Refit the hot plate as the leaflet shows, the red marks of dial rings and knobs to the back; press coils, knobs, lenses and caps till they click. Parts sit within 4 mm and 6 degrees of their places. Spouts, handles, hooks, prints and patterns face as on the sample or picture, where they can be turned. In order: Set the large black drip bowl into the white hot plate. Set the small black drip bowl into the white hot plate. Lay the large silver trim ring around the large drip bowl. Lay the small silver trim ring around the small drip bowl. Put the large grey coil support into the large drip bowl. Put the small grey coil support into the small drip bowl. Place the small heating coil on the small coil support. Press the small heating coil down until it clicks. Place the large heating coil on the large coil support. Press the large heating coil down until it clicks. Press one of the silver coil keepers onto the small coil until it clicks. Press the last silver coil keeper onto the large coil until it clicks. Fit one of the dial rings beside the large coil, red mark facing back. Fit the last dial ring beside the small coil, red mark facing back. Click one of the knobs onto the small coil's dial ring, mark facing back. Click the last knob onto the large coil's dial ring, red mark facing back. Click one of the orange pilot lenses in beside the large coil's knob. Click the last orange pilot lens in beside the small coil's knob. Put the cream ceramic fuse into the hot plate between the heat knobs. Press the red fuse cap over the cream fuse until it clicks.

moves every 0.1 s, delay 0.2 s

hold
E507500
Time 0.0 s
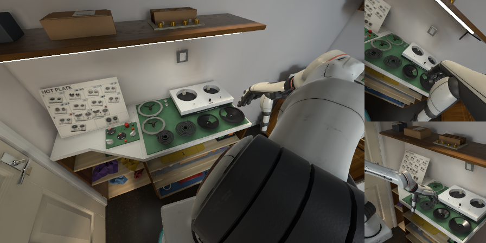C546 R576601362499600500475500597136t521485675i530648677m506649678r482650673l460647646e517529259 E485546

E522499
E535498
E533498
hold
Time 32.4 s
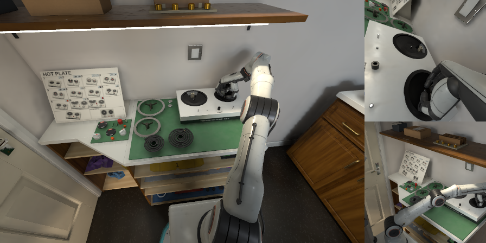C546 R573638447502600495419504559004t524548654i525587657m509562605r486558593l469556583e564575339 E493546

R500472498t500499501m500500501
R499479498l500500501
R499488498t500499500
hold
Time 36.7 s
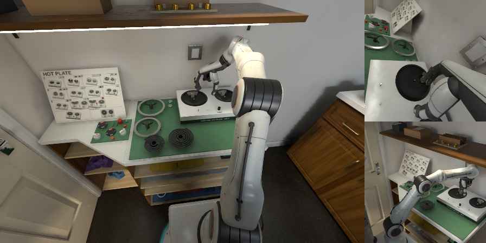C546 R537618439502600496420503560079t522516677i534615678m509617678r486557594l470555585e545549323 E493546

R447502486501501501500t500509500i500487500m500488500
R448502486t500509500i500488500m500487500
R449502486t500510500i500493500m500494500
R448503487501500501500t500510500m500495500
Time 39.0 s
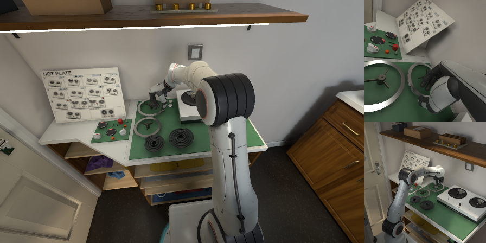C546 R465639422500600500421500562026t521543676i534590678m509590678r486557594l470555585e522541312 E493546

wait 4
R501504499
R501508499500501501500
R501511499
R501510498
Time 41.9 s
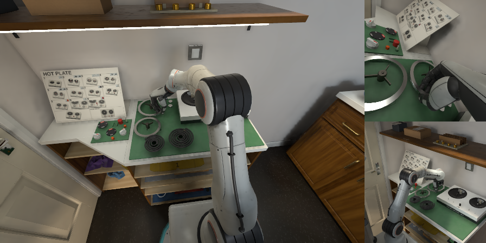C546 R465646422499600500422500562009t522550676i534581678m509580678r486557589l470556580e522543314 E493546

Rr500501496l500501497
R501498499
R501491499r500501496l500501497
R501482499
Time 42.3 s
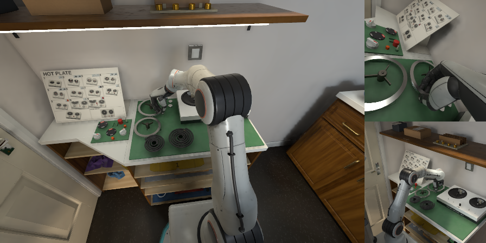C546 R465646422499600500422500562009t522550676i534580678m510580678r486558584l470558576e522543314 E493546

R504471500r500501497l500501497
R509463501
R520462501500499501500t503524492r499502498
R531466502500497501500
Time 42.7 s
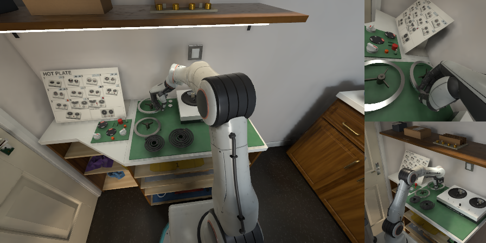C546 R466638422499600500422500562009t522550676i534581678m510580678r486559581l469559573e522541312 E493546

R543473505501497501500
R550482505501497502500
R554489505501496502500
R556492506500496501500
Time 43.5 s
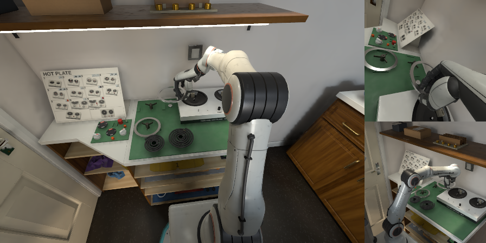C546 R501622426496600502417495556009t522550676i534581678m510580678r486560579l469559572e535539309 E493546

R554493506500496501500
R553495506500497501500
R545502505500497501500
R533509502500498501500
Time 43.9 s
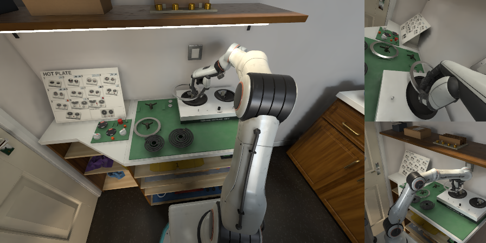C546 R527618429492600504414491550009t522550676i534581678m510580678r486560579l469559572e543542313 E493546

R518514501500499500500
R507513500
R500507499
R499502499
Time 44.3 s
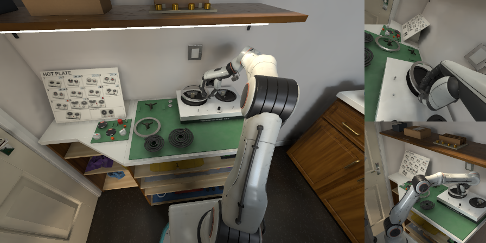C546 R539623431491599504413490548009t522550676i534581678m510580678r486560579l469559572e549546318 E493546

hold
R500499499
hold
hold
hold
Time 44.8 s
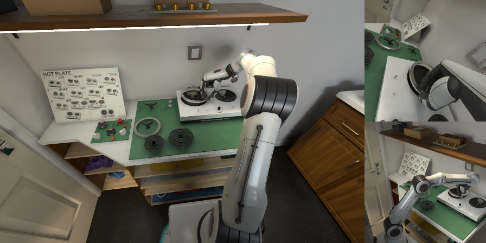C546 R539624431491600504413491548009t522550676i534581678m510580678r486560579l469559572e549546318 E493546

R499499499
hold
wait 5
R498501498500500498500
R497503498500499496500
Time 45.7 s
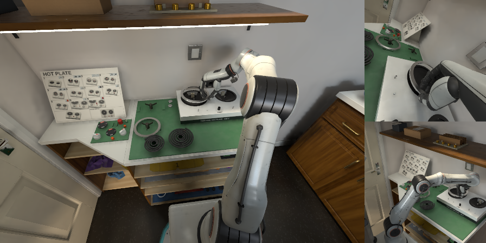C546 R539624431491600504413491548009t522550676i534581678m510580678r486560579l469559572e549546318 E493546

R497505498500499497500
R499507498t502523492m498486493r500501500
R500507499
R500506499500500500500
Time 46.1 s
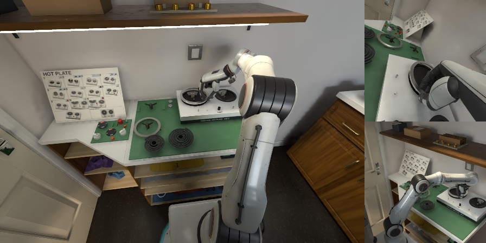C546 R538626430495600503412494547009t522550676i534581678m510580678r486560579l469559572e548546318 E493546

hold
hold
hold
R500499499t501512497i499494498m500493497
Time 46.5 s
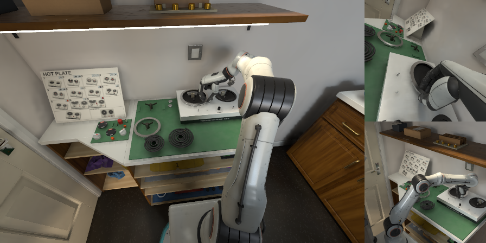C546 R538629430496600503412495547009t522550676i534581678m509580678r486561580l469559572e548546319 E493546

Rt500501500i500499500m500499500
Rt500499500i500501500m500501500
Rt500499500i500502500m500502500
Rt500499499i500502499m500502499
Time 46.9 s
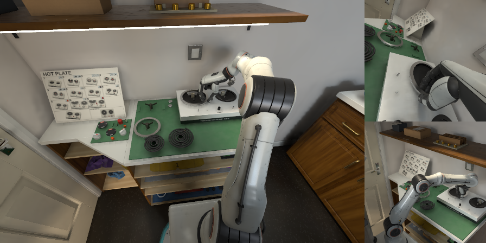C546 R538629430496600503412495547011t522549677i534582678m509581679r486561580l469559572e548546319 E493546

Rt500498500i500503500m500502500
Rt500494500i500506500m500508500r500499502l501498504
Rt500496500m500507500r500497509
Ri499504500r500499507l501498508
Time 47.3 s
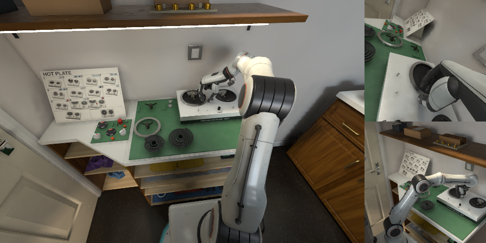C546 R538629430495600503412494547016t522547676i534585678m509584678r486561580l469559572e548546319 E493546

Rr500499504l501498506
Rr500500503l500500504
Rl500500502
Rr500500503l500500503
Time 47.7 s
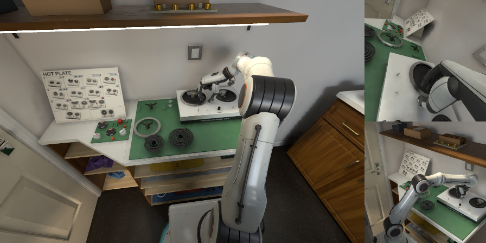C546 R538629430495600503412494547025t522543676i533590678m509590678r486559587l470556580e548546319 E493546

R500498499r500500503
R500494499r500500503
R500487499r500499502l501500501
R497478497r500499502
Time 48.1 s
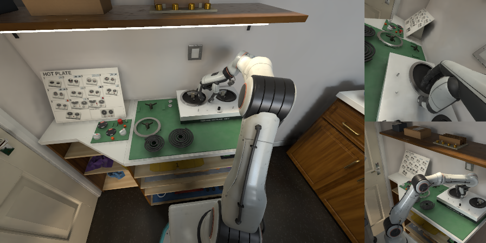C546 R538629430495600503412494547025t522543676i533590678m509590678r486558591l469556583e548546319 E493546

R490471492500501499500
R478476484
R465490476499501499500
R458502471
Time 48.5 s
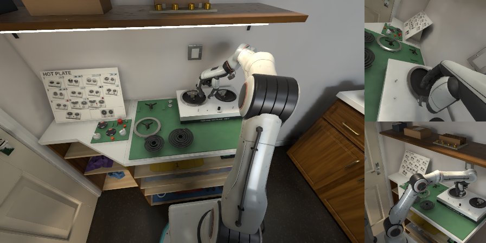C546 R535619428496600503412495548025t522543676i533590678m509590678r486557594l470556584e547544316 E493546

R455506469499501500500
R456506469499502500500
R455506468
R455506468500501500500
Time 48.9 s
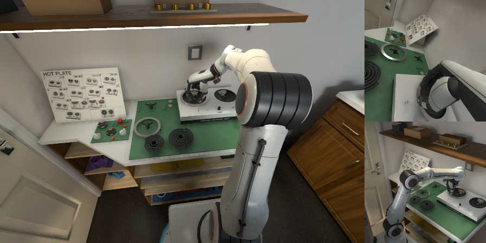C546 R520619418497600502413496549025t522543676i533590678m509590678r486557594l470556584e540536304 E493546

R456506469500501500500
R456505469499501500500
R456505469499502500500
R456506469
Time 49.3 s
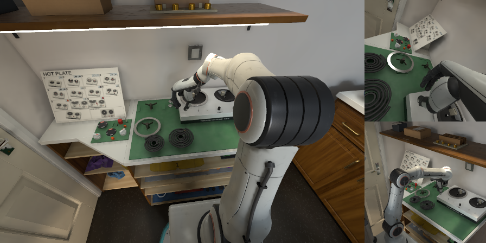C546 R497623403498600502414498551025t522543676i533590678m509590678r486557594l470556584e534531291 E493546

R456506468500501500500
R456507469499501500500
R457510470499501500500
R465516475
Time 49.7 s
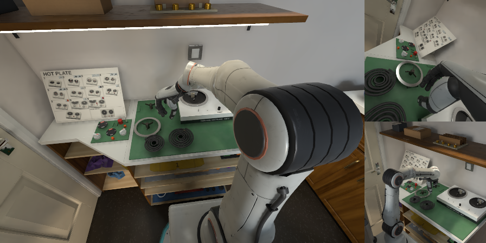C546 R478626390500600501416499554025t522543676i533590678m509590678r486557594l470556584e532529282 E493546

R477524483500501501500
R488526491
R496521496
R501512499
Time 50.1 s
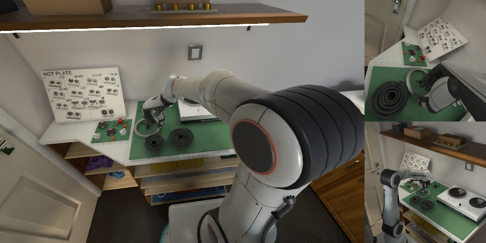C546 R465634381501600500416501555025t522543676i533590678m509590678r486557594l470556584e530529279 E493546

R502504500
hold
R501499500
hold
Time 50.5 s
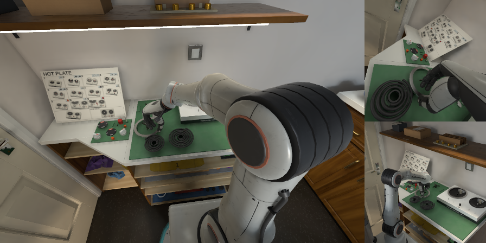C546 R464639380500600500416500555025t522543676i533590678m509590678r486557594l470556584e529529281 E493546

hold
hold
R502499500
hold
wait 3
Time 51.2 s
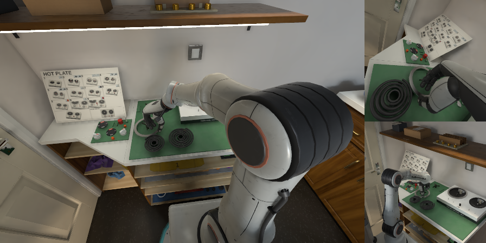C546 R464639380500600500416500555025t522543676i533590678m509590678r486557594l470556584e529529281 E493546

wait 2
R501504499
R501509499
R501512499
R501512499
R501510499
R501508500500500500500
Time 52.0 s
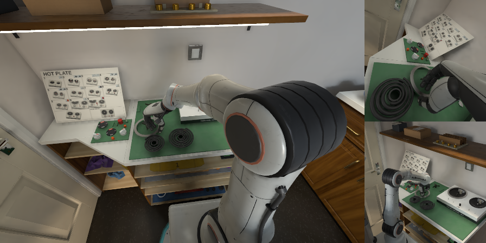C546 R464643380500600500416500555025t522543676i533590678m509590678r486557594l470556584e529529282 E493546

R501504500
hold
hold
Rt500502500i500498500m500497500
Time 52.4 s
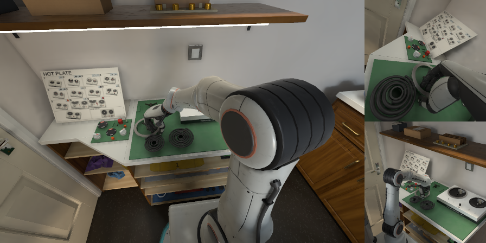C546 R464646380500600499416500555025t522543676i533590678m509590678r486557594l470556584e528530284 E493546

Rt500504500i500496500m500495500
Ri500496500m500495500
Rt499503500i500495500m500494500
Rt499503500i500495500m500494500
Rt500503500i500495500m500494499
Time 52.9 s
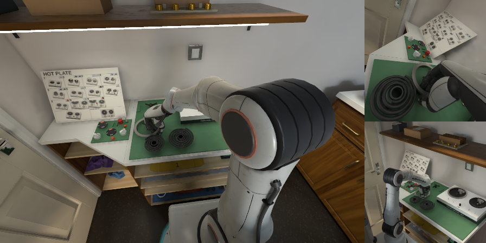C546 R464646380500600500416500555018t522546676i533587678m509586678r486557594l470556584e528530284 E493546

Rt500500501i500495500m500499499
Rt500499500i500495500
Rt501509497i499497498m500495498r500500499l500500499
Rt502519494i499494497m499491497r500500496l500500496
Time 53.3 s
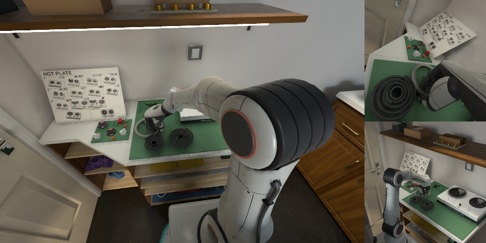C546 R464646380500600500416500555012t521548677i533582678m509581678r486557594l470556584e528530284 E493546

Rt502516496i499496498m499493498l501501496
Rt501516495i499494498m499493497r500500496l501501496
Rt501517494i498493497m500492496r500500496l501501497
Ri498492497r500500496l500501497
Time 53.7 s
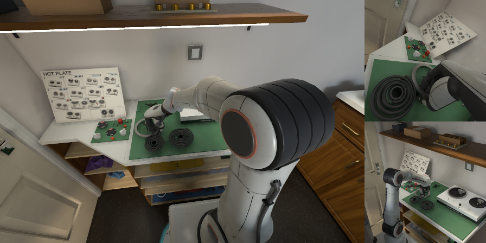C546 R464646380500600500416500555010t522549676i534581678m509580678r486557590l470556581e528530284 E493546

Rm500491496r500501496l500501497
R501498499t501518494r500501496l500501497
R501491499i499492497m499491496r500501496l500501497
R501483500t501519494i499491497r499501496l500501497
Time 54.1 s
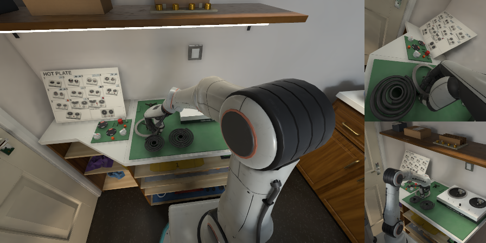C546 R464646380500600500416500555009t522549676i533581677m509579677r486557586l470558577e528530284 E493546

R503471501t502520494m499490496l500501497
R507463502m499490495r499502498
R515460505500501500500t502522492i498489496m499488494
R523462509500502500500r500502499
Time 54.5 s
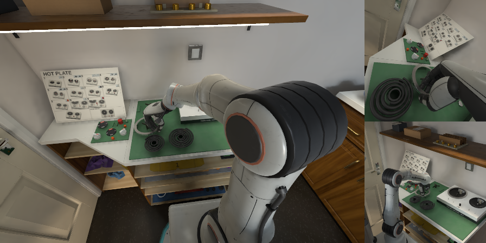C546 R465640381500600500416500555009t522550676i533581678m509580678r486559581l469559573e530529281 E493546

R533468515500502500500
R542477518500502501500
R548487521500503501500
R551493522500503500500
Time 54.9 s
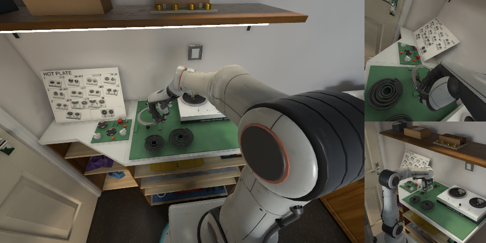C546 R474624385499600501418499557009t522551676i533581678m510580678r486560580l469559572e532528276 E493546

R551497522500503500500
R551498522501504500500
R551499521501504500500
R551498522501503500500
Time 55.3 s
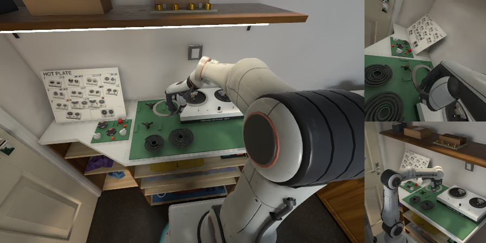C546 R495620394498600501420497560009t522551676i533581678m510580678r486561580l469559572e534528278 E493546

R550499522501503500500
R550499521501503500500
R551498521501503500500
R551498522501503500500
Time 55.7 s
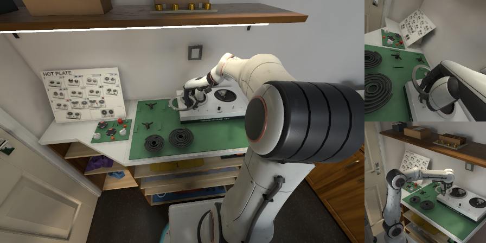C546 R514619402496600502423496564009t522551676i533581678m510580678r486561580l469559572e537530286 E493546

R549498522501503500500
R549498521501504500500
R550497521501504500500
R550497521501503500500
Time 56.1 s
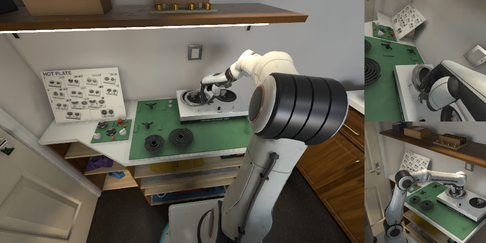C546 R539619413495600504426494567009t522551676i533581678m510580678r486561580l469559572e543533296 E493546

R549498521501503500500
R550498521501503500500t501521493m498487493
R549497521501503501500
R547499520502504500500
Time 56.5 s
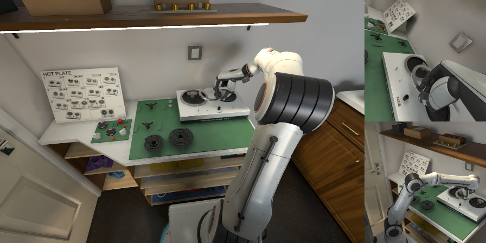C546 R557618422494600504429493570009t522551676i533581678m510580678r486561580l469559572e552539306 E493546

R540505517502503500500
R530511512501502500500
R516515507
R505513502
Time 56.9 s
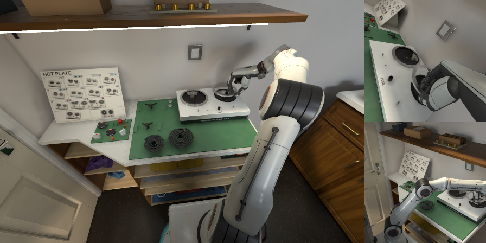C546 R580618432493600506433491574009t522550676i533581678m508579677r486561580l469559572e562548316 E493546

R499507499
hold
hold
R499499499
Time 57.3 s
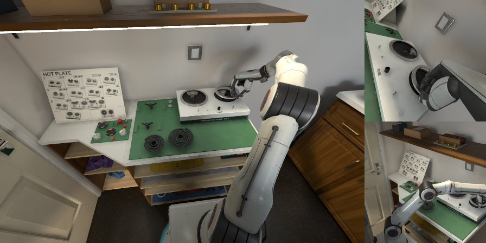C546 R585624434493600506434491574009t522550676i533581678m508579677r486561580l469559572e565552319 E493546

hold
hold
R498499499
hold
hold
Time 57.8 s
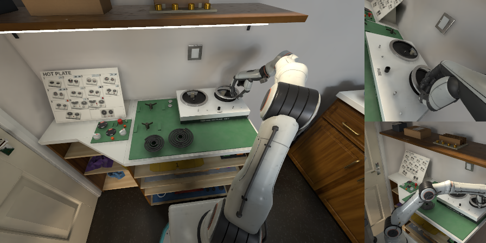C546 R585624434493600506434491574009t522550676i533581678m508579677r486561580l469559572e565552319 E493546

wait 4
R497501498500500499500
R495504498499501498500
R496505498
R498505499500500499500
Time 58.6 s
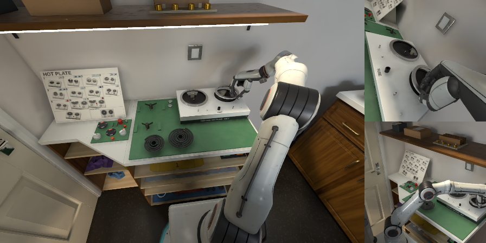C546 R584625434494600506434492574009t522550676i533581678m508579677r486561580l469559572e564551319 E493546

R499506499
R499505499
Rt500521493
R500500499
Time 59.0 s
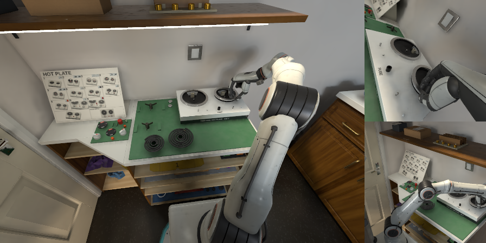C546 R583627433496600505434493575009t522550676i533581678m508579677r486561580l469559572e563551319 E493546

hold
hold
Rt500516495i499492497m500490495
Rt500505498i500497499m500497498
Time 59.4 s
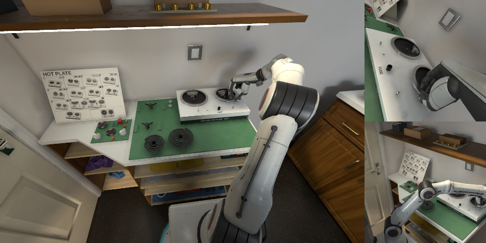C546 R583629433496600505434493575009t521550676i533581678m508579677r486561580l469559572e563551319 E493546

Rt500499500i500501500m500501500
Rt500499500i500502500m499501500
Rt500499500i500502500m500501500
Rt500498500i500502500m500502500
